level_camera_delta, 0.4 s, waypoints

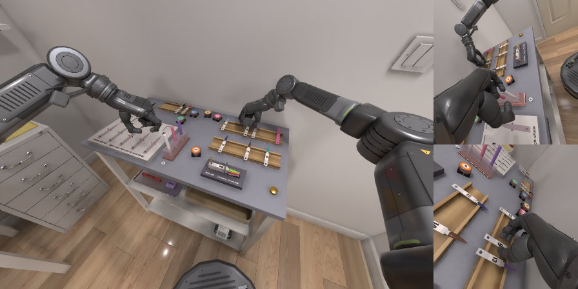R 149 405 524, -3 100 1, -93 -4 35, 17, tips 15 31 125, 24 63 126, 6 63 125, -10 41 66, -21 39 59. L -218 308 354, 5 100 0, -100 5 -8, 13, tips 17 -27 106, 18 -67 107, 7 -43 74, -9 -40 66, -21 -39 59. Base. Head -8 38. Camera 447, 1 71 70, 100 -2 0

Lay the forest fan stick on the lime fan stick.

R500517500500500500498t500502500i500498500m500499500r500500500l500500500 L499500500500500500499t500500500i499500500m500500500r500500500l500500500 B500500500 E500500
